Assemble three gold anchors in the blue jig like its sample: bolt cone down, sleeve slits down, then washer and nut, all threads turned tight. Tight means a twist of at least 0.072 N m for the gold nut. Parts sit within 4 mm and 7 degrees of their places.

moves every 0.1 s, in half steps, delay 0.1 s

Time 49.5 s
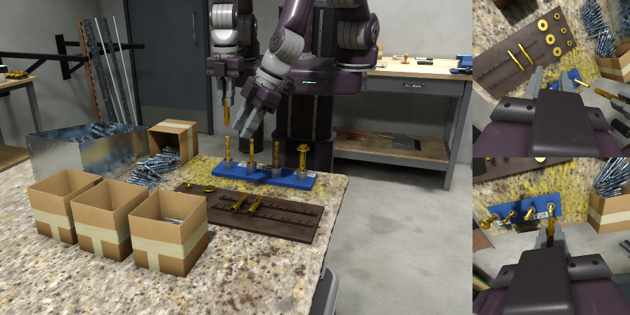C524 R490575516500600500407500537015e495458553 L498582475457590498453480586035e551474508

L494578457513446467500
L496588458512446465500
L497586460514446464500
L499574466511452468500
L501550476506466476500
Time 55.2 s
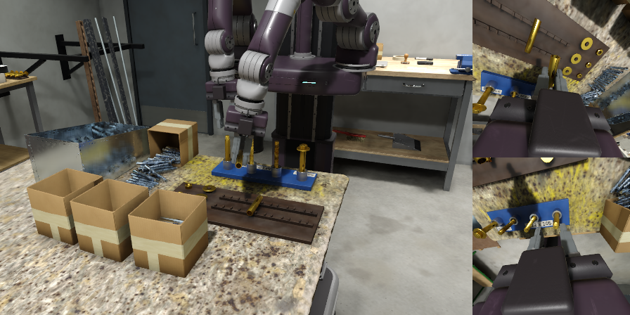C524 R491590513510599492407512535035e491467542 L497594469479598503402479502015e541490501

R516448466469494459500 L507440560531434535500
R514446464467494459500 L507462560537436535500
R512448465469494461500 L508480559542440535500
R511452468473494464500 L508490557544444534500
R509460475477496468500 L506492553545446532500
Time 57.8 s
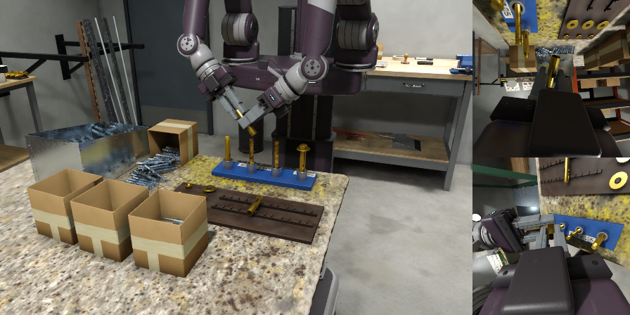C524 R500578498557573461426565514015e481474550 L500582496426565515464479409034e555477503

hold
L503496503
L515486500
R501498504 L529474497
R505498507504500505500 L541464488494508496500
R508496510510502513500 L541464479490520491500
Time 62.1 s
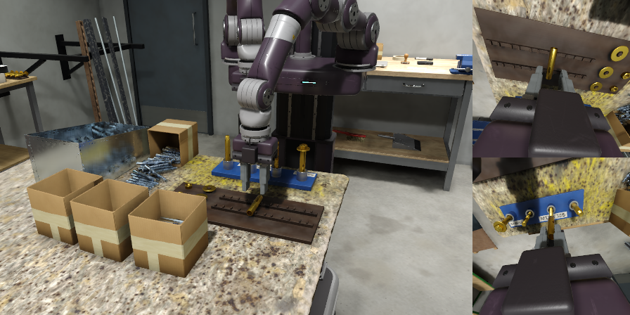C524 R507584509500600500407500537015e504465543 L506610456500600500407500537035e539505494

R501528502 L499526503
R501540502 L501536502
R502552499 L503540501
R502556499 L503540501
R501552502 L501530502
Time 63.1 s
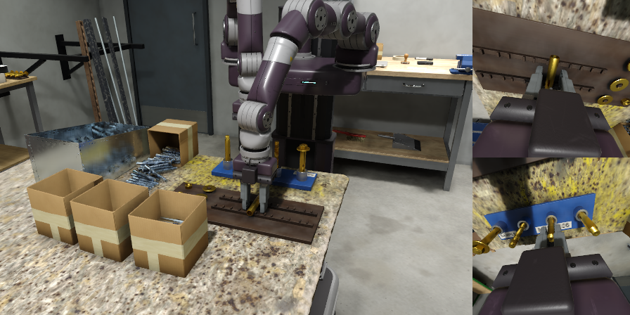C524 R507605509500600501407500537015e505480529 L506623456500600500407500537035e538515492

hold
R500502500
hold
hold
R500502500498500501520 L500498500500498500465
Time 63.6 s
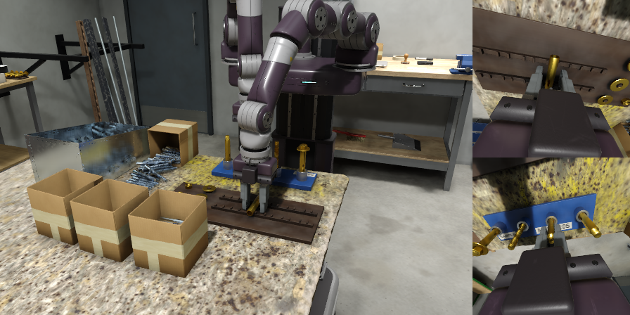C524 R507606509500600501407500537015e505480528 L506623456500600500407500537035e538515492

hold
L501498502
R501498504
R501496504 L501496504
R501488504 L501486504
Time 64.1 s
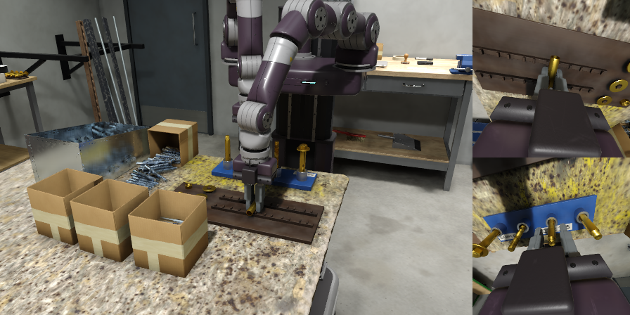C524 R507606509500600500407500537035e506481528 L506623456500600500407500536015e538515492

R501476504 L501474502
R501460504 L501452504500502500500
R501448502 L501430508501508502500
R501450502 L501416519504520509500
R500460500500500494500 L504410531505534517500
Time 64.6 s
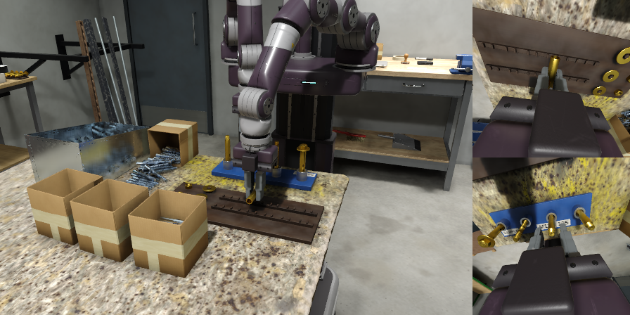C524 R507598509500600500407500537035e505474534 L506613457499600500408499539015e539506494

R500466494496500484500 L504408543507552528500
R498468484490500476500 L504412554505564535500
R495462476486498465500e452486519 L503422557500568539500
R493452471482498455500 L505434561497570542500
R491446467482500454500 L504456559492568544500
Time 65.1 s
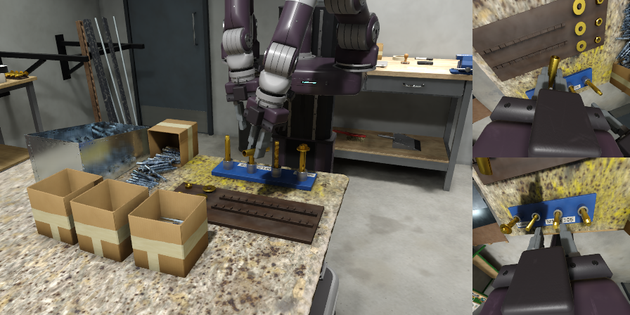C524 R506588505519598494409520536035e498468540 L507590469474596509441477578015e550482500

R491446467479500452500 L506476558486566546500
R492448469480500456500e469506508 L506488558482564548500e526490490
R492454473483500462500e459512505 L506492558479562549500e522500485
R493468483489498472500e470512499 L506494553476554548500e519510484
R497480493493498481500e480510497 L507494549475546546500e518514484
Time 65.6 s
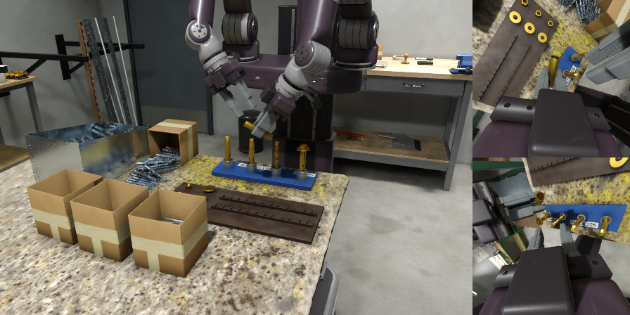C524 R504574496556580478426560529035e484469545 L508583484445580522508479597015e559476501

R501490497e490502496 L506494536481532533500e512514487
L505496524488518520500e506510489
L503496512496510510500
hold
L501500502500500500500
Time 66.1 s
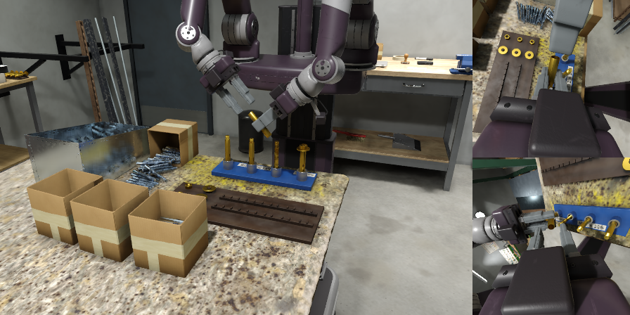C524 R503572495562574475431567527035e482469544 L509582492431567527537500593015e561479498

hold
hold
hold
hold
R504504500
R512512497
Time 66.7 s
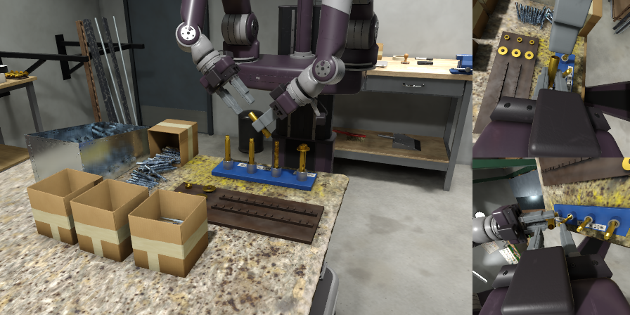C524 R503572495562574475431567527035e482469544 L509582492431567527537500593015e561479498

R519520494
R525526492
R521522494
R514514497500502500465
R506506500
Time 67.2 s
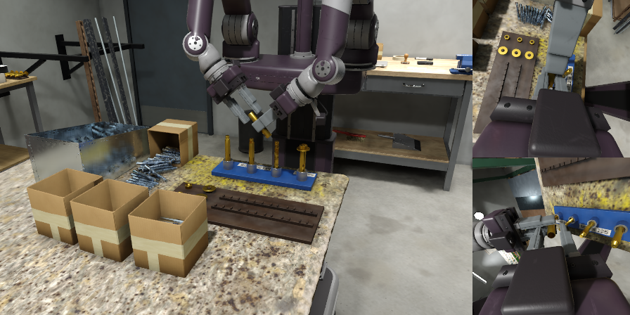C524 R508578493562575476431567527035e483473540 L509582492431567527537500593015e561479498

hold
hold
L501498504500500500520
hold
hold
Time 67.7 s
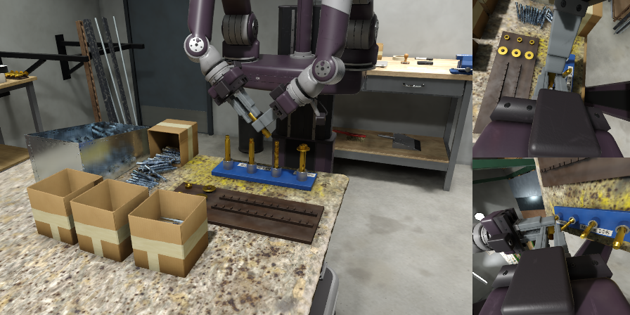C524 R509579493562575475431567528015e484474539 L509582492431567527537500593029e561479498

hold
L503496501
L512488497
R503498503 L529478491499500498500
R509498505502500506500 L557466482497500493500
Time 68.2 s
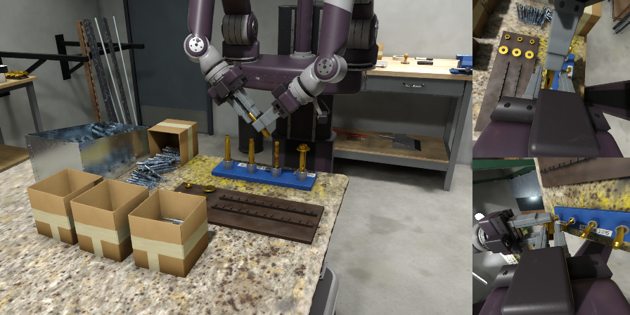C524 R509579493562575475431567528015e484474539 L511580491431567527537500593035e562478498

R514496509506500515500 L586462472494500485500
R526492518511500528500 L609476465490500474500
R537490524515500539500 L623492462485502463540
R541486527518500546500 L626502461483502457540
R542484529522500549500 L628506458482500455540
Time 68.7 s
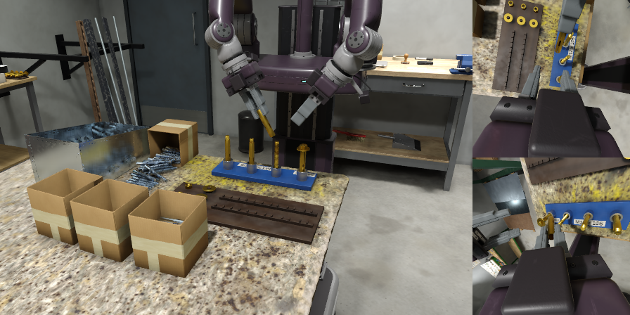C524 R515577496542589484417545533015e493467543 L538575482448583520537500593058e576468503

R538488526522500549500 L630504455483500451521
R535496523518500546500 L637502454482500449500
R524500518512500536500 L630502455481500452500
R513500512507502523500 L618500462483500457500
R505500507504502511500 L586498472487500467500
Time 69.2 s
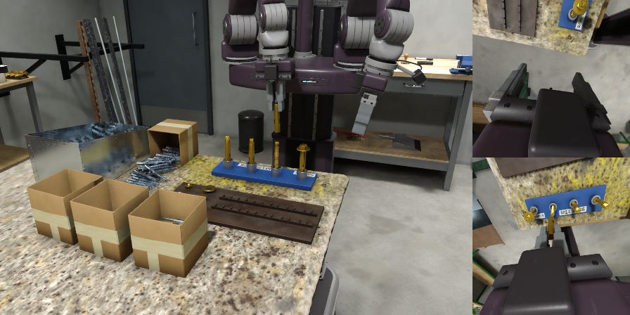C524 R524576502503600499407503536015e511462545 L573576470486599505537500593094e585463507

R500500506 L552498484491500478500
L525498492495500487500
hold
hold
hold
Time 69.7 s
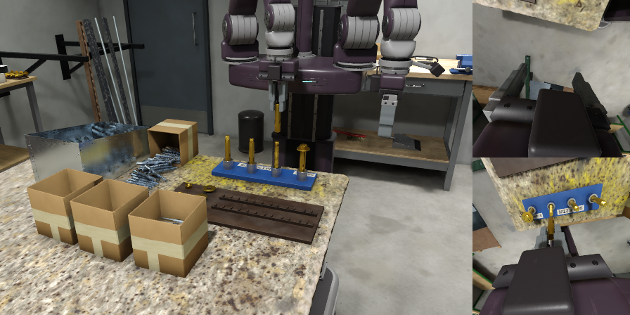C524 R525576502500600500407500537015e513463545 L584576466499600500537500593094e587463508

hold
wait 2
R495498504 L497496503
hold
L497498503
hold
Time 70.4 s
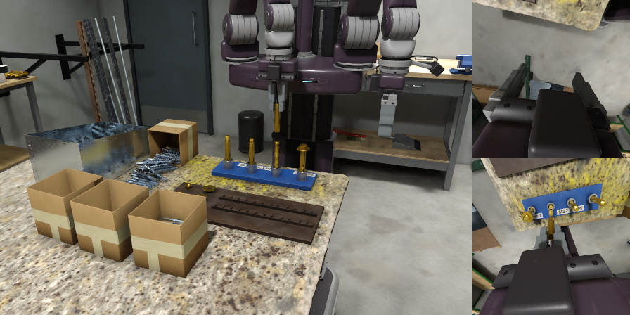C524 R524576502500600500407500537015e513463545 L584576466500600500537500593094e586463508

hold
R499504503e500510504 Le498508507
R499510503
R500518504499500503500
R501524504
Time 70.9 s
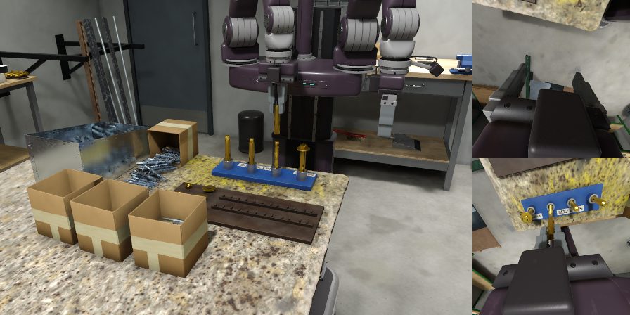C524 R524577502500600500407500537015e512464545 L584576466500600500537501593094e586464509

R501522502
R500514500
R499510503
R497506503
R496504501
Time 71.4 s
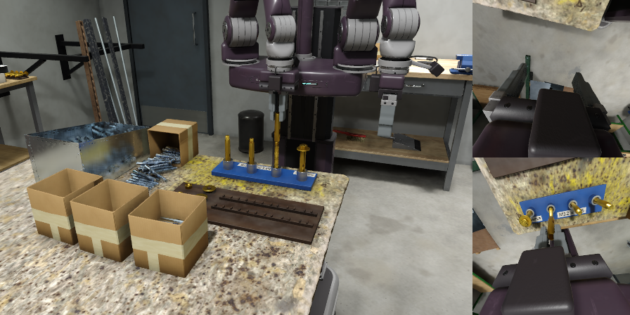C524 R525583502499600500407499537015e514467542 L584576466500600500537500593094e586463509

R498504501
R498504501
R499506503
hold
hold
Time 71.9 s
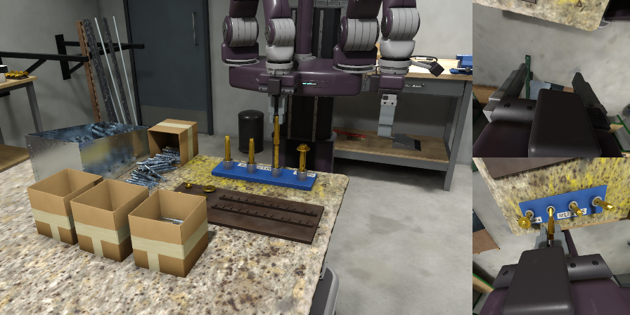C524 R525585502499600500407499537015e514468541 L584576466500600500537500593094e586463509

hold
R499504503
R499514503
R499528503
R499542503
R499552503
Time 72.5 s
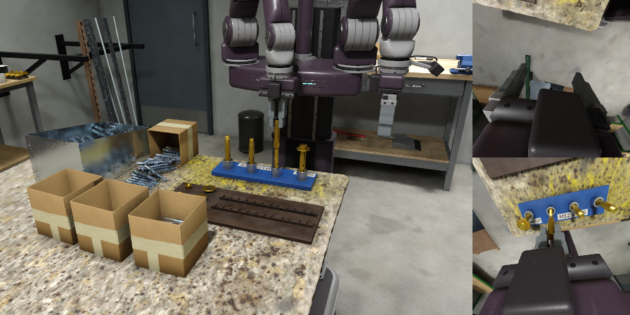C524 R525588502499600500407499537015e515470538 L584576466500600500537500593094e586463509

R501556502
R499552503
R499544503
R499530503
R499522503
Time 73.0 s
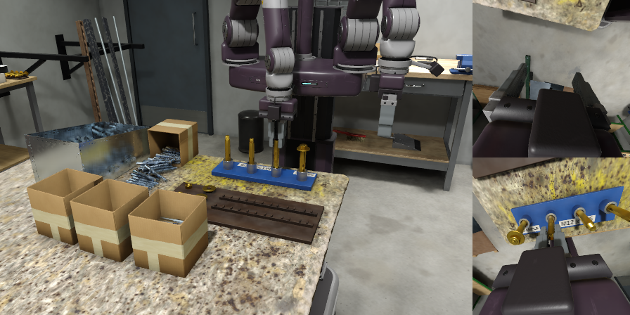C524 R525603502499600500407499537015e517480530 L584576466500600500537500593094e586463509

R499514503
R499506503
hold
hold
R499500503500500500520
hold
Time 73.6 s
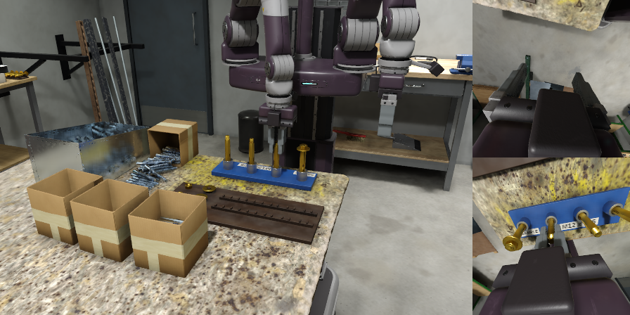C524 R525606502499600500407499537015e518483528 L584576466500600500537500593094e586463509

hold
hold
R499492503
R499482503
R499468503
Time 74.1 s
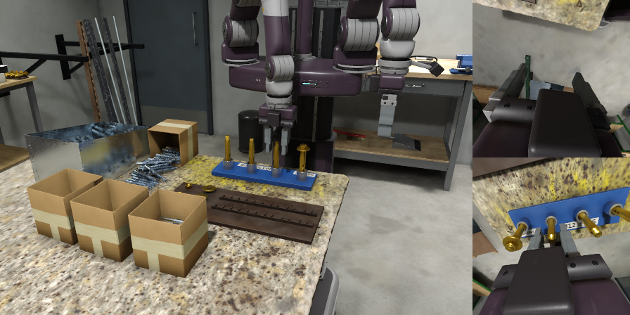C524 R525606502499600500407499537035e518483529 L584576466500600500537500593094e586463509

R499452503
R490452502500500500515
R476466494
R450482481
R414494463
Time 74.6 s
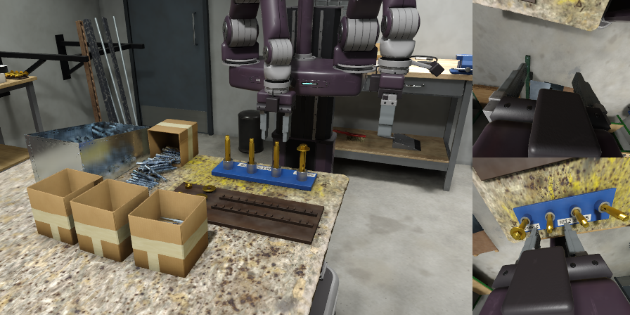C524 R522596501499600500407499537050e515475534 L584576466499600500537500593094e586463509

R386508452
R366524445
R366544445
R377564450
R405566460498500501500
